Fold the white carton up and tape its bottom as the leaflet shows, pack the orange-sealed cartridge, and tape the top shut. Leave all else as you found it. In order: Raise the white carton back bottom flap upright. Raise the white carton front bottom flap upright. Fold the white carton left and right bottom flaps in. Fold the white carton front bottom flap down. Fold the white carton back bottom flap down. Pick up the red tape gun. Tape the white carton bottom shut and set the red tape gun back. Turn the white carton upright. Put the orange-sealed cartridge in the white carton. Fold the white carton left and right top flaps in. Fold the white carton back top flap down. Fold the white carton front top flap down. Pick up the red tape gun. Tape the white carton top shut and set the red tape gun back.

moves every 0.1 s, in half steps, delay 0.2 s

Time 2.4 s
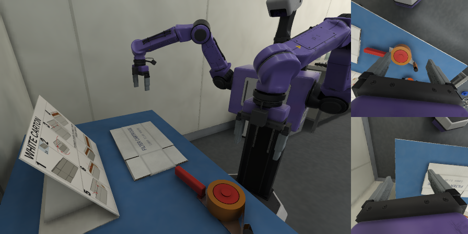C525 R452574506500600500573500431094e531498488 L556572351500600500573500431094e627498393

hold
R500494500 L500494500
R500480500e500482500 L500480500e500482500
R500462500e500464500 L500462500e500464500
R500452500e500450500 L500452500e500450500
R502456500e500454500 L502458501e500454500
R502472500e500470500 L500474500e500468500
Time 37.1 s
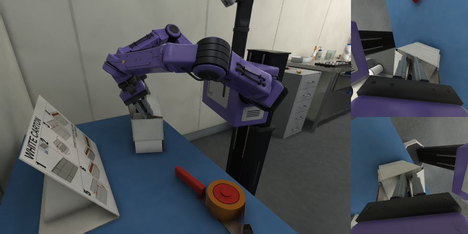C525 R465574480547588507587453515018e495501534 L475575414547588508413547486019e524515372

R529430501499500502500
R520426491499500504482
R498438468498500515500
R472456439496500526500e509482469
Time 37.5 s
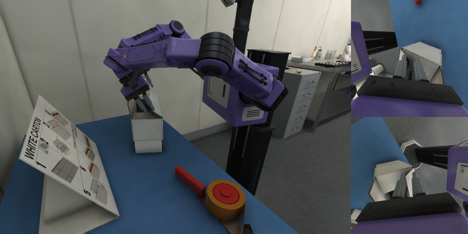C525 R469563480545589507588455515003e501496536 L477571414546588508413547486019e526513372

R451478411493500537500e498490451
R438492394493500545500e492494438
R432500387492500548500
R435502391492500548500
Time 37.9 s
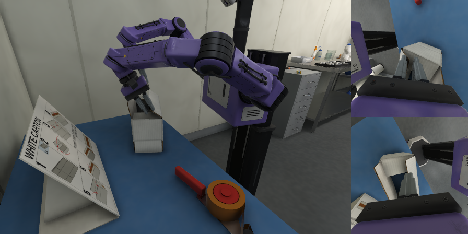C525 R461557465523597504596476516000e502493528 L477571414547588508413547486019e526513372

R446502411491500539500
R461502436493500529500
R477502467496500517500
R488502486
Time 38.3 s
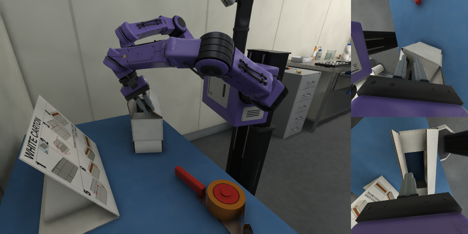C525 R453557451503600500599497517000e501493517 L477571414547588508413547486019e526513372

hold
hold
hold
R494510500
R491522498500502500500
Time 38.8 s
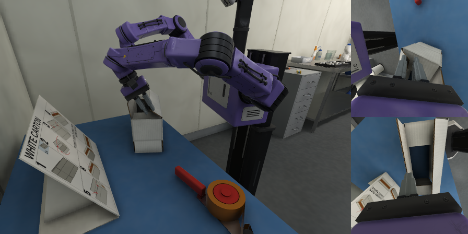C525 R452557449500600500599500517000e502493516 L477571414547588508413547486019e526513372

R491532498
R496536499500504500500
R509528502
R523518502
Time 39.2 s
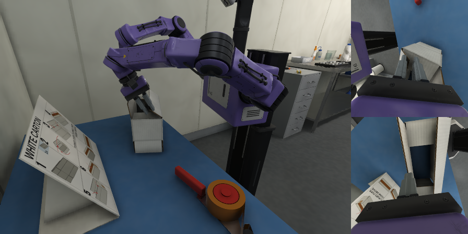C525 R451561449500600500599500516000e500494516 L477571414547588508413547486019e526513372

R534514504
R536520505
R536526505
R534532506
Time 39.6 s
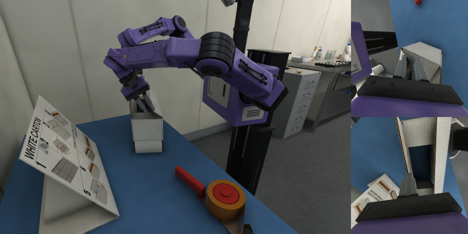C525 R454562449499600499599502515000e502492518 L477571414547588508413547486019e526513372

R533538506
R528544505
R524548504
R519550503e490508509
